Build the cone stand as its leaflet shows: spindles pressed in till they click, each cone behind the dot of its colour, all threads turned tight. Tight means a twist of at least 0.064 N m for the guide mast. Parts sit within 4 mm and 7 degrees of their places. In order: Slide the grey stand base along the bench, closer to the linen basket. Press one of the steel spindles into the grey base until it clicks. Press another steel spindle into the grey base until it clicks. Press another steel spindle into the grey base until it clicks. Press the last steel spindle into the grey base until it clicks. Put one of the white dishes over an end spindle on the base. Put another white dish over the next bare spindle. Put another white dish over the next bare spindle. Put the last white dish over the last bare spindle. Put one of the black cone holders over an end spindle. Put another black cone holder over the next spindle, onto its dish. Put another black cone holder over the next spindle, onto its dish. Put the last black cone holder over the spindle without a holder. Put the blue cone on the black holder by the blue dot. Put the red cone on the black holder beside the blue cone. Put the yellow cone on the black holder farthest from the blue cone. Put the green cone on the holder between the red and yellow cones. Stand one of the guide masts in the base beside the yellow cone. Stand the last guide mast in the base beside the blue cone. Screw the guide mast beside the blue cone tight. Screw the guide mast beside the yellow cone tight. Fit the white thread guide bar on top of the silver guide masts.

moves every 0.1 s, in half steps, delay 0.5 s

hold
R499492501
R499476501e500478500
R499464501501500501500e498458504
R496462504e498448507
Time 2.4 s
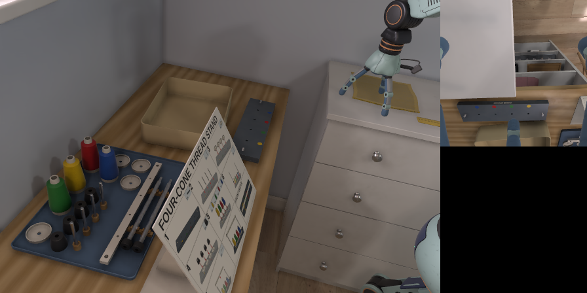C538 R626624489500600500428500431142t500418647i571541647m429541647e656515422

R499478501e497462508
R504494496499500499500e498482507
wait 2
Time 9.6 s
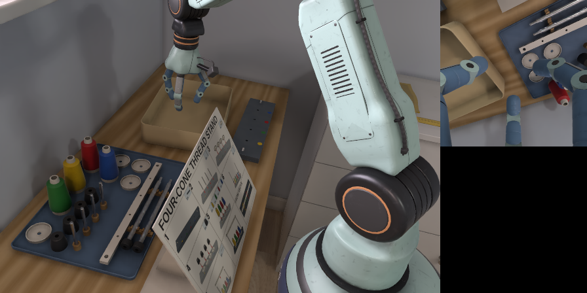C538 R487622458498600498407497464050t500462647i527515647m473515647e536520395

R567546545500528500500t500512495i481489490m519489490
R572546540498530500500t500504499i495497498m505497498
R573546536498530502500t500515494i485491490m515491490
R576548529500528502500t500498503i507505504m493505504
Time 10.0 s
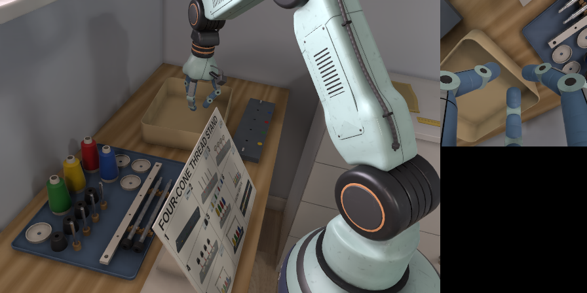C538 R497633472496600498401496487025t500476647i517510647m483510647e536527407

R577548523498528500500t500503499i496498498m504498498
R576552519498526500500t500495504i508506505m492506505
R574556515500524500500t500497502i506504503m494504503
R561556512500520500500
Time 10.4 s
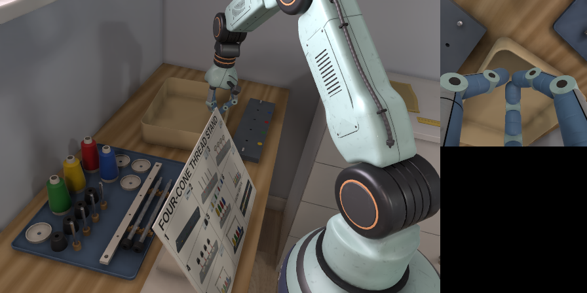C538 R512643482495600497401495510004t500486644i507503643m493503643e541532415

R546554506500516498500
R529546503500510498500
R514534501500506500500
R506520501
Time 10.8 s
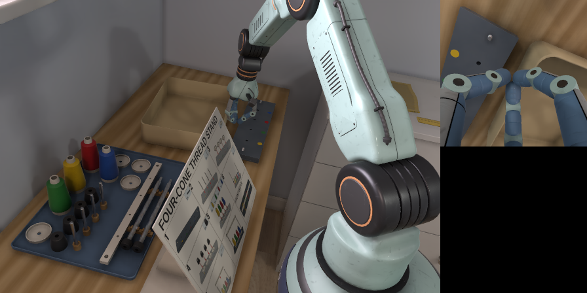C538 R529654487493600497405494530006t500487645i509505644m491505644e548536423

hold
hold
hold
R494516499t500505500i496498500m504498500
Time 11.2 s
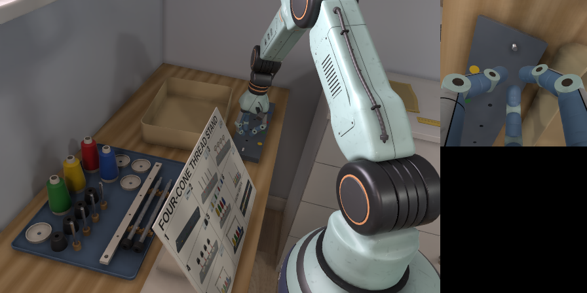C538 R537665488493600497408495540015t500484647i514508646m486508646e552542428

R489532498
R491538497t500505500i496498500m504498500
R496534499t500505500i496498500m504498500
R498528498t500505500i496498500m504498500
R500522498t500505500i496497500m504497500
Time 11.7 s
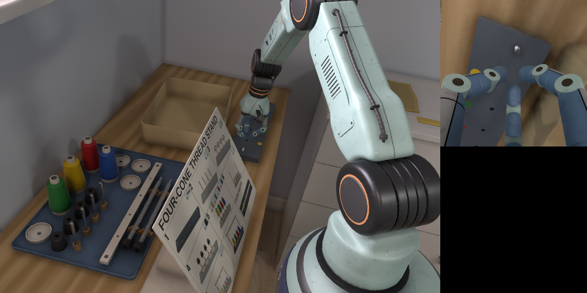C538 R538667488493600498409495540015t500484647i514508646m486508646e552543429

R499512492t500504500i495497500m505497500
R496504487t500502499i498499499m502499499
R495500481t500505498i494496497m506496497
R496500478t500514492i484490489m516490489
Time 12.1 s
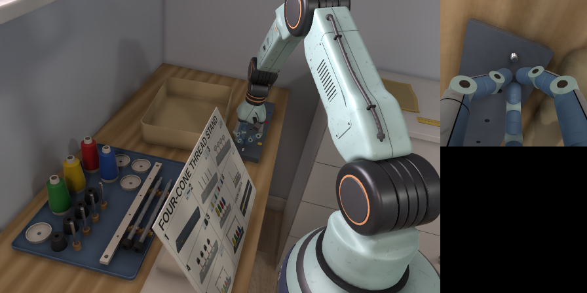C538 R536674488493600498409495540006t500490647i510506647m490506647e551548432

R495500470t500522486i475485480m525485480
R491500461t500524484i472483476m529483475
R490500453496500503500
R491498449495498505500
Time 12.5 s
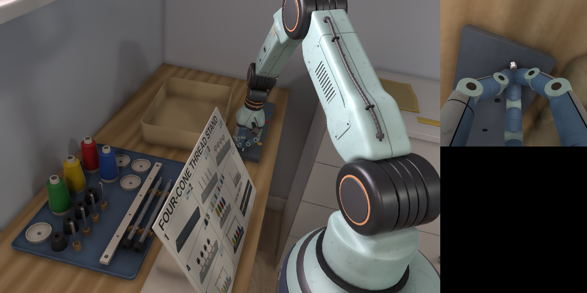C538 R536677487493600498409495540000t500493648i507504648m493504648e550549432

R490498445495498509500i474483477
R488500443494500509500
R487500439
R488498443
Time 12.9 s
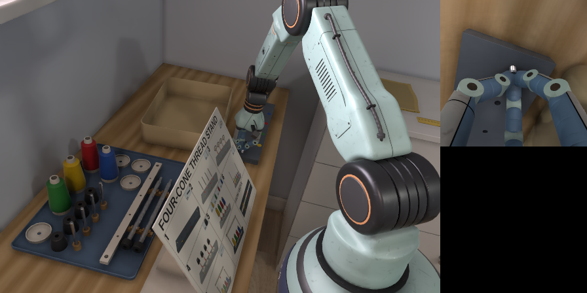C538 R535677483493600499409494540000t500496646i504503646m494504647e549546430

R493500459
hold
hold
hold
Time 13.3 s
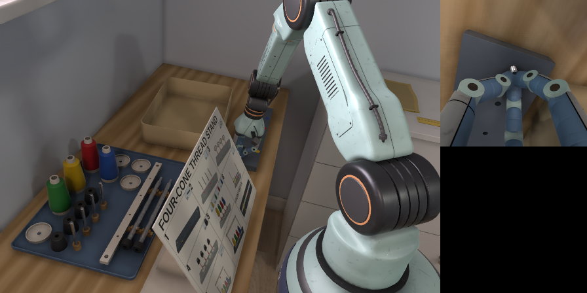C538 R533677474488599497409490540000t500496646i504504646m493504647e549543428

R500480498t500522485m528483476
R501456506t500514490i482487485m521488484
R505430519t500499497i498496495m504497495
R508410531t500488500i510504500m492504500
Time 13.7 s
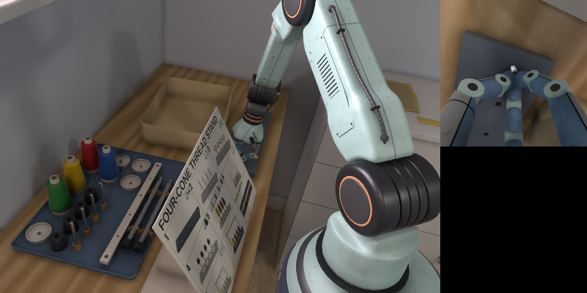C538 R532677467487599496409490540000t500496646i504505646m494504647e548540425

R509400537t500488501i511505501m491505501
R506400533m492505501
R493410530500496500500
R476430527500494500500
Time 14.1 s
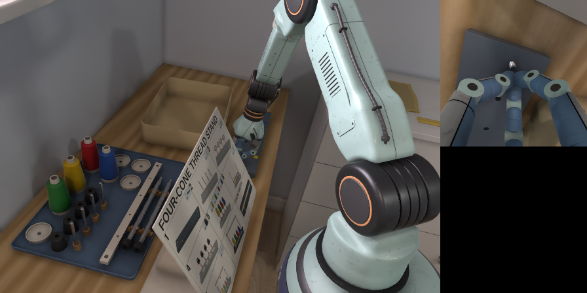C538 R532673467487599495409490540000t500495646i504505646m494504647e548538424

R447448534500490500500
R420464543502484500500
R401482538502480500500
R393494525504480499500
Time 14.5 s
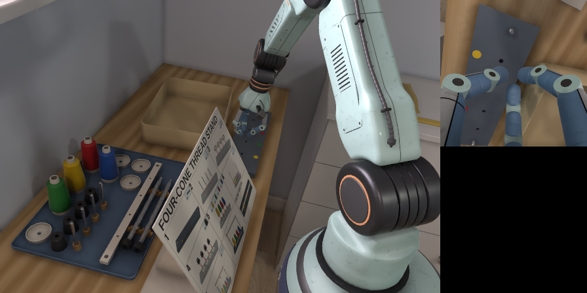C538 R533652474487599495409490540016t500483647i514508646m486508647e553528417

R391502503504480499500
R391504483504480499500
R396506464504480499500
R399506449504480499500
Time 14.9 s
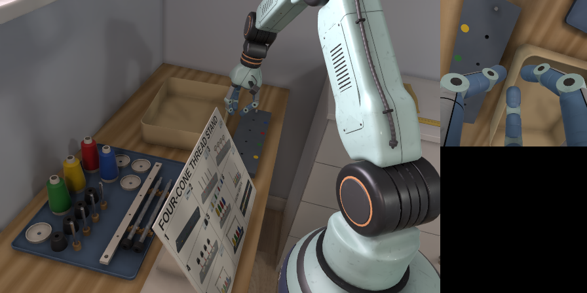C538 R523639482488599495406490532019t500482647i516509647m485509646e549529416

R408506437504482499500
R414506428504482499500
R421504419502480500500
R428504413502480498500
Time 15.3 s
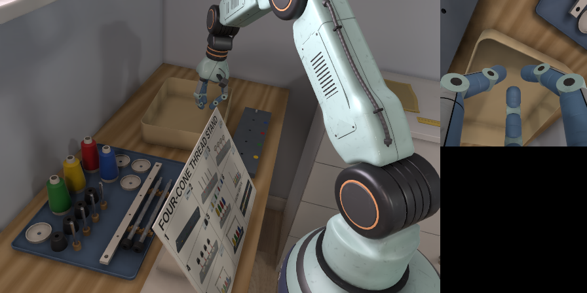C538 R499639483490599495402491517019t500482647i516509647m484509646e538536417

R433504410502480498500
R435504408502480498500
R438504405502480498500
R442502403502480498500
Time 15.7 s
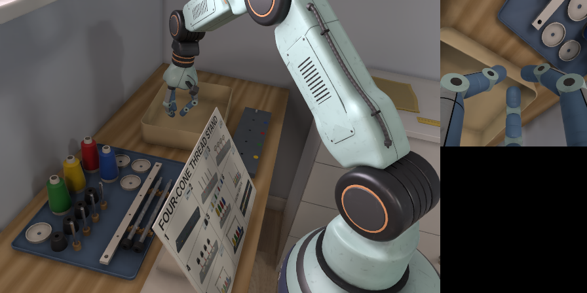C538 R479640470492600497400492503019t500482647i516509647m484509646e528536410

R446502402502480498500
R448504400502480498500
R449506397502480498500
R452506399500480498500
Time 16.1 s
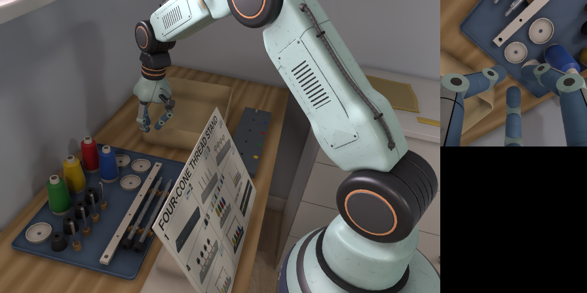C538 R464641450495600498401495487019t500482647i516509647m484509646e521534400

R453508397500478498500
R456510398500478498500
R457516398500480498500
R460522399500480500500
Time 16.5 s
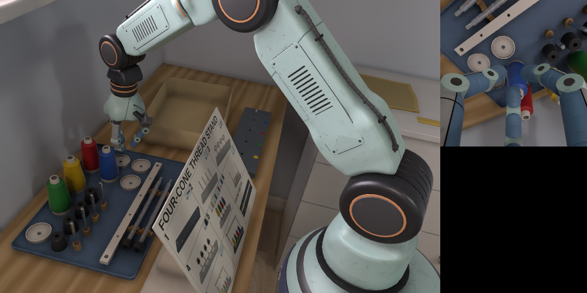C538 R451642429497600499404497472019t500482647i516509647m484509646e515532390

R465528407500482500500
R472532422500484500500
R481536449500488500500
R489536472
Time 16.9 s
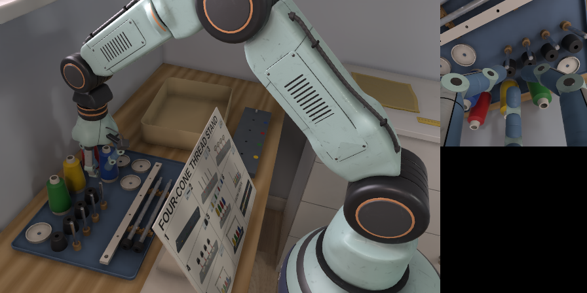C538 R441644406499600500410499457019t500482647i516509647m484509646e509533379

R496522489
hold
hold
hold
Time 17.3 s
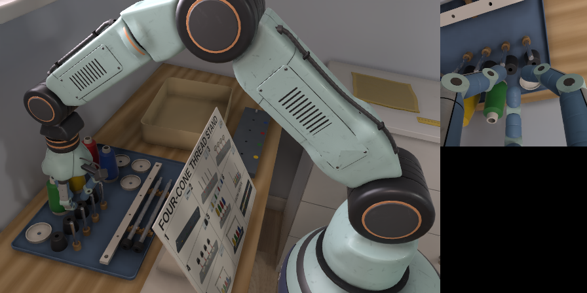C538 R434649386500600500417500445020t500482647i516509647m484509646e503537371

R500522498
R499548496
R499560496
R500558500
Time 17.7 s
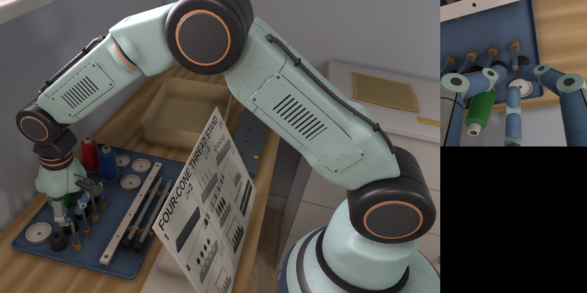C538 R432654382500600500418500443020t500482647i516509647m484509646e501540369

R500550500
R500536500
R500518500
hold
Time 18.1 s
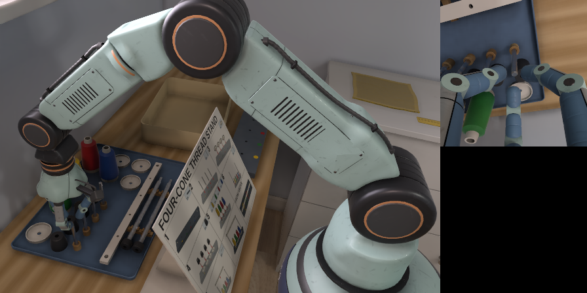C538 R432659382500600500418500443020t500482647i516509647m484509646e499542369

hold
Rt500506499i495497500m504498500
hold
Rt500506500m504498500
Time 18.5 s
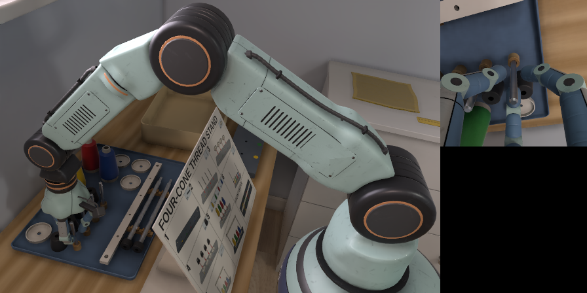C538 R432670382500600500418500443020t500482647i516509647m484509646e495549370

Rt500505500i495497500m504498500
Rt500504500i495497500m504498500
Rt500505500i495497500m504498500
Rt500501500i498499499m501499500
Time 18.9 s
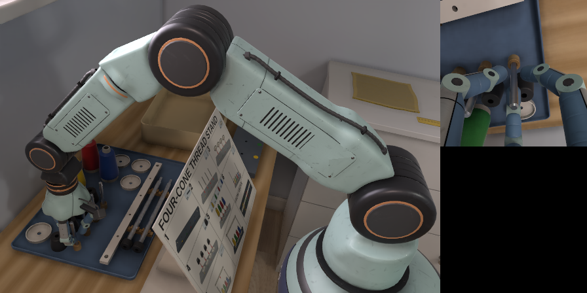C538 R432671382500600500418500443016t500485647i514508647m486508647e495549370

Rt500508496i489494493m510494494
Rt500515490i480488485m520488486
Rt500521486i474485478m526485479
Ri475485480
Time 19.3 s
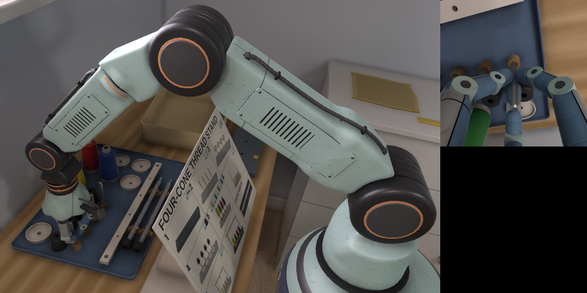C538 R432671382500600500418500443005t500490647i509505648m490506647e495549370

Rt500518488i475486480
Ri475487481
hold
Rt500515491i477490484m522487484
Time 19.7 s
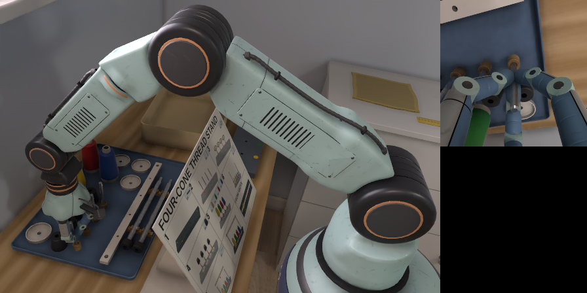C538 R432671382500600500418500443002t500492646i508504646m491505646e495549370

R500496500t500512493i481492488m518490487
R500478500
R500454500i481492488
R500426500m519489487
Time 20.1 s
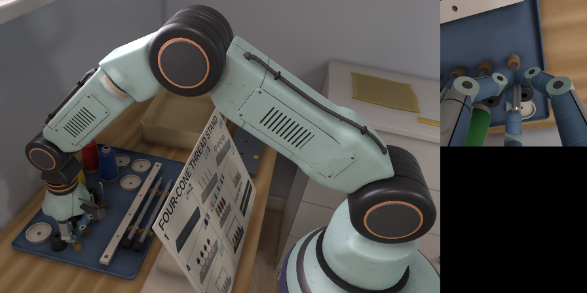C538 R432671382500600500418500443001t500493645i508503646m491505646e495549370

R500404502
R504404511500502498500
R511420527500506498500t500514492i479491486m521488485
R520440557500512500500t500516490i476490483m524487482
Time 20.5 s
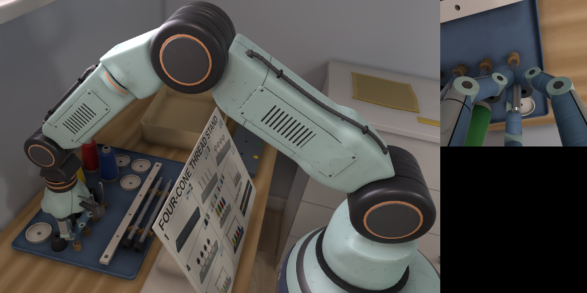C538 R432668382500600500418500443001t500493645i508503646m491505646e496548370

R531456584500516500500i475489482m525486481
R540470601500520498500
R541480606500522498500
R544486608500522500500t500517489i474489481m526486480
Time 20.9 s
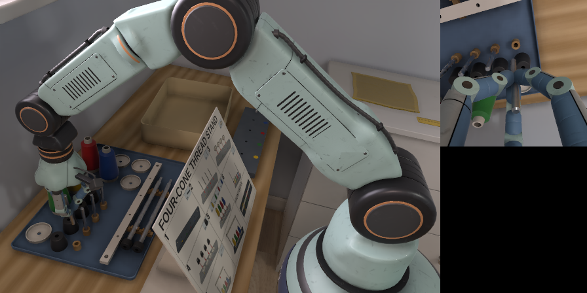C538 R433648384500600500417500444001t500493645i508504646m490505646e502537369

R548492607500522500500
R549496605502522500500
R551498607502524500500
R553498604500524500500
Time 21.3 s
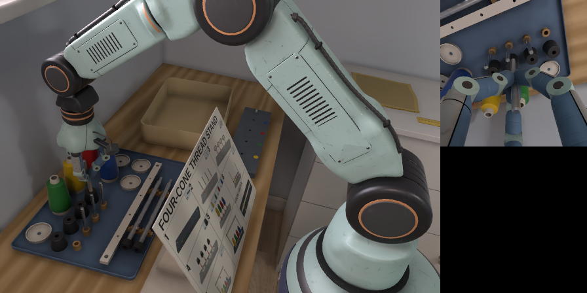C538 R440639402500600500410500455001t500493645i507504646m490505646e509532376

R555500602500522500500
R559500601502522498500
R562500599502522498500
R566500596502522500500
